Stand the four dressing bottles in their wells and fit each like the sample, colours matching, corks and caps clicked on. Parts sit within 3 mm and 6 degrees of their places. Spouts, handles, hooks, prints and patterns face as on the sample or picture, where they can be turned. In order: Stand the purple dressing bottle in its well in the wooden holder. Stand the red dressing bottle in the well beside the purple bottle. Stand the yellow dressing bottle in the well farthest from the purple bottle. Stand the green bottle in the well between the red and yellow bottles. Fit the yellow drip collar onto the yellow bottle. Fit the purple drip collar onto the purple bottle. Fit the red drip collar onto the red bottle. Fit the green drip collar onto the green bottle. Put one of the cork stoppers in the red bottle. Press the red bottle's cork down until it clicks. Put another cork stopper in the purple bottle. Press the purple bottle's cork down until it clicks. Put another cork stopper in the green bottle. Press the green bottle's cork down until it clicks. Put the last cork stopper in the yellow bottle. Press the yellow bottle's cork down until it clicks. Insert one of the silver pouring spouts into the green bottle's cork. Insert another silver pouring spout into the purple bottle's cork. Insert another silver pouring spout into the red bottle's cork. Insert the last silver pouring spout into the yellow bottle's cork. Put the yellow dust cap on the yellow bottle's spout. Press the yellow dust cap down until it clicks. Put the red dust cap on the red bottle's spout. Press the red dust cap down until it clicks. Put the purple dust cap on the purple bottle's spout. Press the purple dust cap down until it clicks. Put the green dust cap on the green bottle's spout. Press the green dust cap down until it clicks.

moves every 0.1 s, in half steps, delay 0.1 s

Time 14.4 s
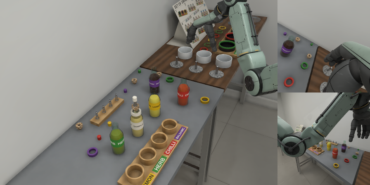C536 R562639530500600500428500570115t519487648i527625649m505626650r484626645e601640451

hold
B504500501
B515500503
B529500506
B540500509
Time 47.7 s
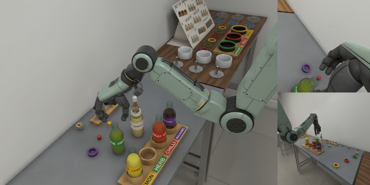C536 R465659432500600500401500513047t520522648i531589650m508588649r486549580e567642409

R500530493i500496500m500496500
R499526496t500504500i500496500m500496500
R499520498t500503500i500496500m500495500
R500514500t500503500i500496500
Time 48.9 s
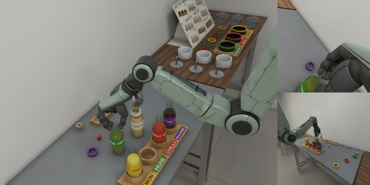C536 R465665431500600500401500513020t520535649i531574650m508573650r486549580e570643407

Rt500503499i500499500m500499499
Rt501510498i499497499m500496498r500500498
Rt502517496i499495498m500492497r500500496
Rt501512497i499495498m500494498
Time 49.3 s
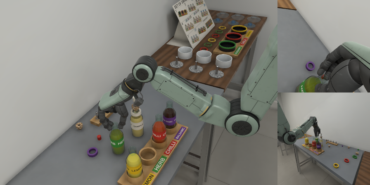C536 R465666431500600500401500513018t520536649i530574650m508573649r486549579e570643407

R501496502t501512497i499494498m499493498r500500497
R502488499r500500497
R505472497t501513496r500500497
R513454494t501515496i499493498m500493497r500501497
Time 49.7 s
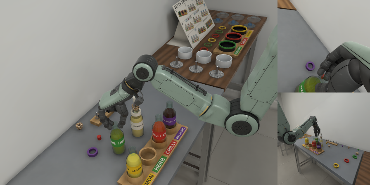C536 R466663431500600500401500513017t520537649i530574650m508572650r487549574e570643408

R530434484t501517495i499492497m500492496r500501497
R551424472i499491497m500491496r500501497
R570430464500502500500r500501497
R582448460r500501497
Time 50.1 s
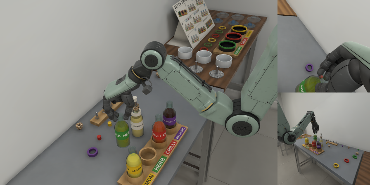C536 R474650426499600501401499514016t520537648i531573649m508572650r486550570e570643407

R586480459499502498500
R582510464
R561528475499502498500
R532532487
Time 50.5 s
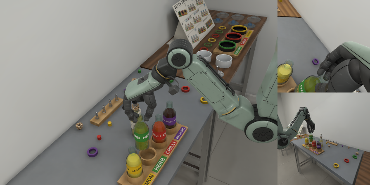C536 R491647418499600501401499515016t520537648i531573649m508572650r486551568e584646402

R511522495
R502508499499500498500
hold
hold
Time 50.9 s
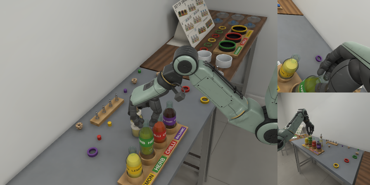C536 R494651417500600500401500516016t520537648i531573649m508572650r486551568e591646400

R502504496
R503510493
R500512497
R500510500
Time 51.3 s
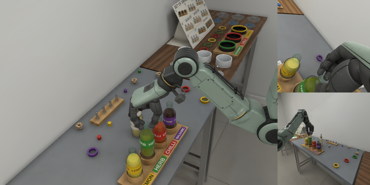C536 R494653416500600500401500516016t520537648i531573649m508572650r486551568e592646400

R500512500
R502514499
R500520500
R500526500
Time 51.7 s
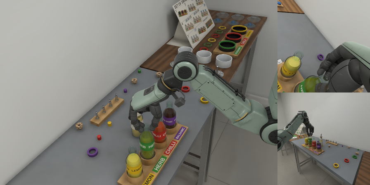C536 R494656416500600500401500516016t520537648i531573649m508572650r486551568e594646400

R500524500
R500518500
R500512500
R502506499
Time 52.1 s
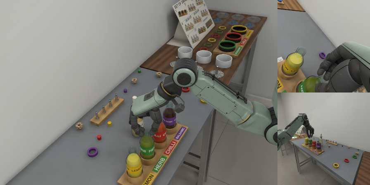C536 R494662416500600500401500516016t520537648i531573649m508572650r486551568e598646399

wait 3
Rt501509498i499496499m500496498
Rt500499500i500499500m500499500
Ri500501500m500501500
hold
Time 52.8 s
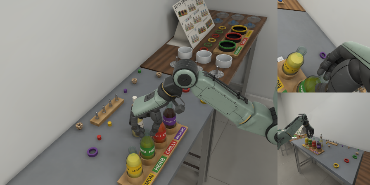C536 R494662416500600500401500516018t520536649i531573650m508573650r486551568e598646399

Rt500500499i500501500m500501500
Rt500499500i500501500m500501500
R501498502
R501484502t500496500i500505500m500504500
R501466502t500494500i500509500m500509500r500498505
